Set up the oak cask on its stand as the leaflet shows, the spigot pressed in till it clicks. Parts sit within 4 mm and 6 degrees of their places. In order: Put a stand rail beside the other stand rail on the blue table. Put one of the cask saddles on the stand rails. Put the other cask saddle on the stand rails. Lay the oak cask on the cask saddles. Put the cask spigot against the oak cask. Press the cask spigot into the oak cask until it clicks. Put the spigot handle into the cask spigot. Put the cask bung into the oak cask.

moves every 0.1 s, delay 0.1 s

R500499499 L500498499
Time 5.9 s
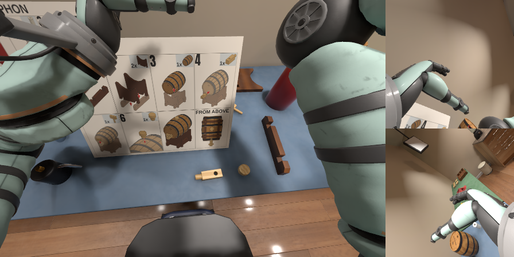C558 R605472288523488597594528481080t513490603i518589604m503590605e538514298 L493503308595484526531540414081t513510603i518411604m503411605e400564281 E495540

R500496498 L501496498e503504499
R501491496e500497498 L501491497e512510498
R501486495501500500500e499493496 L500485496501500500500e517510494
R500499498500500500500e500503500 L500498498500500500500
R500495496
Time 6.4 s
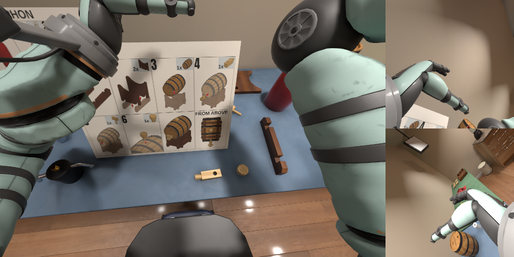C557 R605473290523489597594528481080t513490603i518589604m503590605e538515299 L493504308595484526531540413081t513510603i518411604m503411605e402567282 E495540

hold
hold
hold
hold
E509499
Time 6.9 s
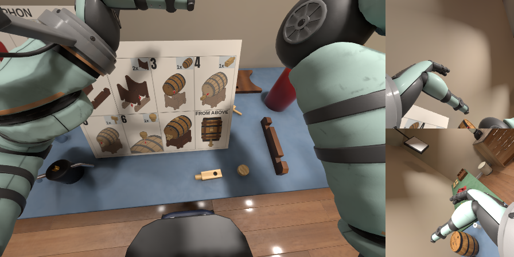C557 R605471288523488597594528481080t513490603i518589604m503590605e538514298 L493503308595484526531540414081t513510603i518411604m503411605e403566282 E495540

E531497
E563495
E596492
E622490
E639489
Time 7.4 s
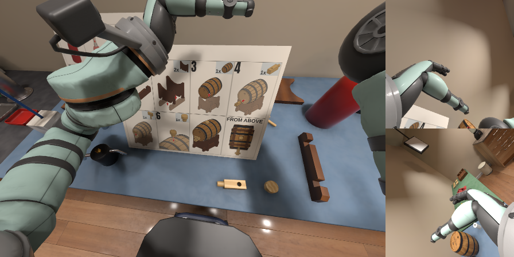C555 R617472257548488587585528456080t513490603i518589604m503590605e556514284 L514503306599484499506540408081t513510603i518411604m503411605e420567305 E512538

E644488
E636489
E615490
E585493
hold
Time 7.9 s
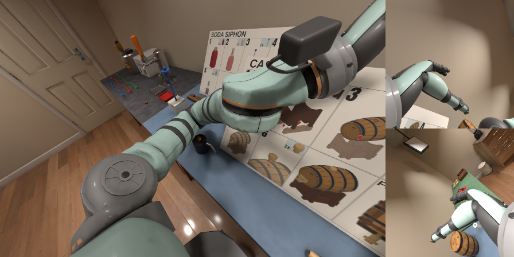C544 R606475172593488535537528411080t513490603i518589604m503590605e577517233 L560506276575484435445540427081t513510603i518411604m503411605e488570336 E553535

hold
hold
hold
hold
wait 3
L503501497503500502500
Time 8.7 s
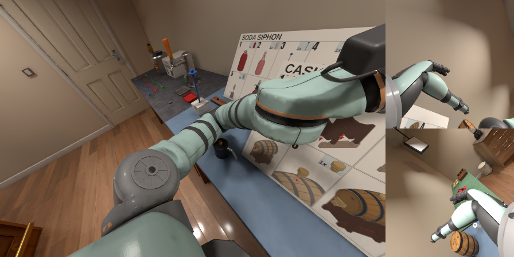C541 R598475159597488523526528407080t513490603i518589604m503590605e577518223 L565507268566484427437540434081t513510603i518411604m503411605e501571337 E560534

L510505496507500507500
L519509498513499513500e496467512
L525512505518497518500e491450517
L526511517519495522500e483438518
L522504533518491525500e475431516
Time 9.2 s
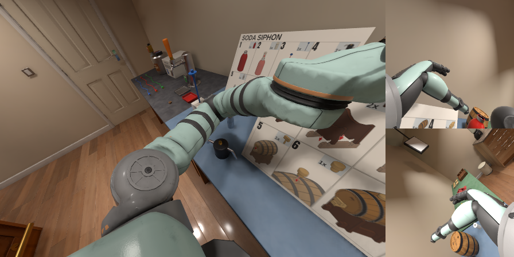C541 R598475159597488523526528407080t513490603i518589604m503590605e577518223 L573512268568509427431539440081t513510603i518411604m503411605e499557341 E560534

L512492549514488524500e465429511
L500479559508487522500e457434506
R498498499e501504502 L487468561502487518500e454445501
Re501504501 L477462555497488513500e457459497
L474463545494491508500e462472496
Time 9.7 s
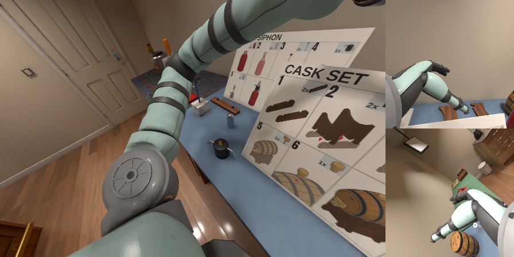C541 R598476159597488523526528407080t513490603i518589604m503590605e577518223 L578508295568550446430522432081t513510603i518411604m503411605e479522346 E560534

L477470531494494504500e471482496
L484481517495497502500e483492498
L493491506e494497499
L499497500500499500500e501500500
hold
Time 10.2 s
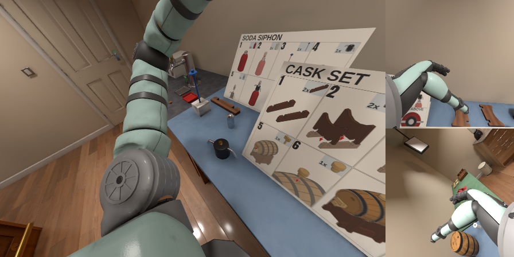C541 R598475159597488523526528407080t513490603i518589604m503590605e577518223 L568495311569551448435510424081t513510603i518411604m503410605e465513345 E560534

hold
hold
hold
L499498498
L499497497
hold
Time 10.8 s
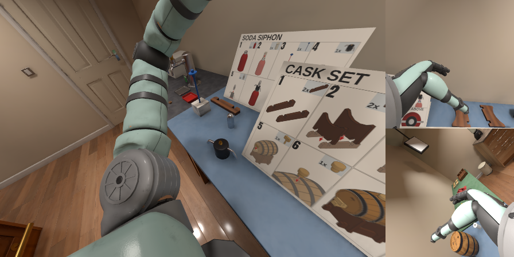C541 R598475159597488523526528407080t513490603i518589604m503590605e577518223 L568495311569551449436510424081t513510603i518411604m503410605e466513345 E560534

L499498498
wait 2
R499498499 L499497498
R498494498e499500500 L498493498e501497500
R497488497501500499500e497495499 L497487497e501492499
R496482496e495491499 L496480496501500499500e499485498
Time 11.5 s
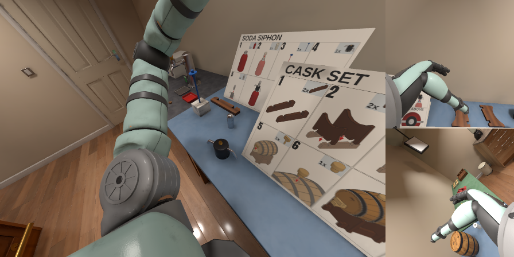C541 R598475160597488523526528407080t513490603i518589604m503590605e577518223 L568495311569551449436510424081t513510603i518411604m503410605e466513345 E560534

R496479497e494489499 L497477497e499481497
R497474498e493487498 L498473498e500478496
R499472498e493485498 L499471499e502477495
R501475499e493487498 L500474499e500477495
R501477499e494489498 L501477499e499479496
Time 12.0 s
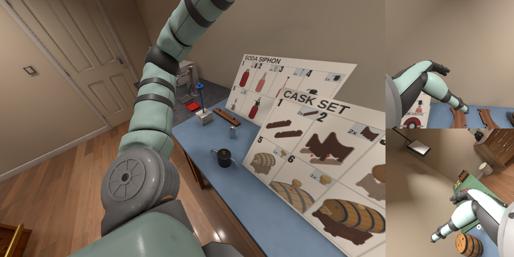C540 R603477162597487522525528407080t513490603i518589604m503590605e580522225 L575496314569551449435511425081t513510603i518411604m503410605e474516347 E560534

R500478499e494488498 L500478499e499479496
R499480499e494490499 L500480499e498481496
R499482499e495491499 L500481499e499483497
R500482499e495491498 L500482499e500483497
R500479499e495489498 L500479499e500481497
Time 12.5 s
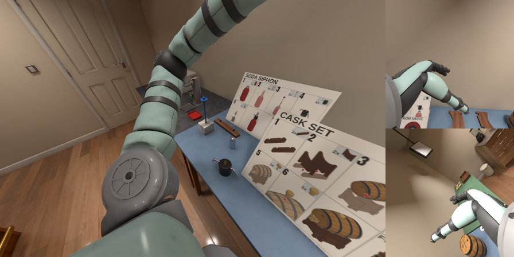C538 R609479166597487521524528407080t513490603i518589604m503590605e584529227 L582498317569551448435511425081t513510603i518411604m503410605e480518349 E560534

R500478499e494488498 L500478499e499480496
R500479499e494488498 L499479499e500481496
R500481499e495489498 L500480499500500500500e500482497
R501479499e495488498 L501479499e501481496
R501479499e495487498 L501480500e501482497
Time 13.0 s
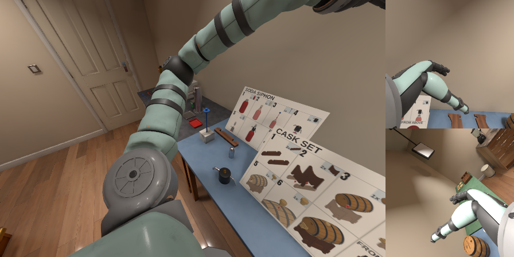C537 R616482169597487521524528407080t513490603i518589604m503590605e586534229 L589501320568551448435511425081t513510603i518411604m503410605e485521351 E560534

R500480499e495487498 L500480500e501483497
R500481500e496488498 L500481499e502483497
R501484500e496491498 L500484499e502486498
R501489499e497494499 L501489499499500501500e502488499
R501494499499500501500e498498499 Le502494500
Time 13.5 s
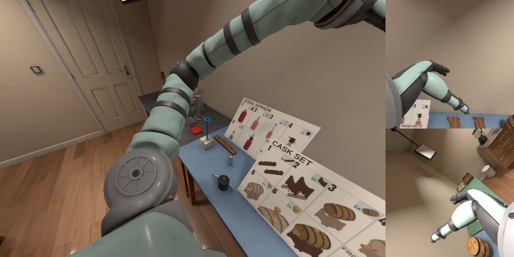C536 R621483172597487521524528407080t513490603i518589604m503590605e588539230 L594503323568551448434511425081t513510603i518411604m503410605e490523352 E560534

L500499500500500500500
R500499499500500500500
R499499499
hold
Lt500499500i500501500m500501500
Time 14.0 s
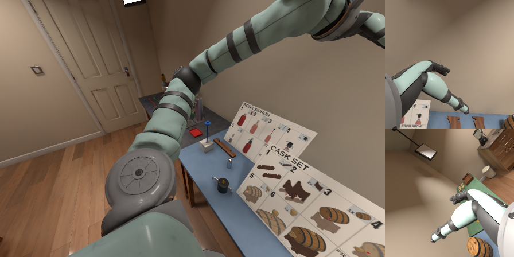C536 R623486173597488521524528407080t513490603i518589604m503590605e589542231 L596506324568551447434510425081t513510603i518411604m503410605e492526353 E560534

L496503501503499501500t500494501i500506501m500507500
L493513507507497502500t500489501i500512501m500512500
L490523514511496502500t500492501i500507501m500512500
L487532519513496503500t500494500i500505500m500505500
L485537523514496504500t500498500i500501500
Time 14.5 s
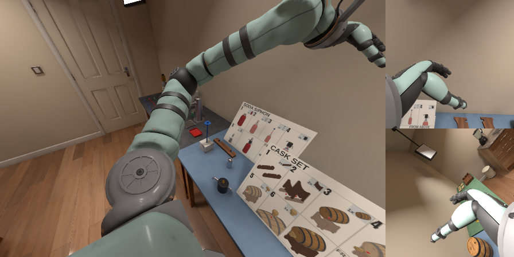C536 R623486173597488521524528407080t513490603i518589604m503590605e589542231 L594512328569557455437516424068t513501605i518421606m503421605e488527354 E560534

L485539524515496505500t500482500i500512500m500505500
L486539524514496505500t500498500i500502500m500502500
L486539524513497504500t500487500i500508500m500505500
L486539524513498504500t500506500i500496500m500499500
L486539525513498505500
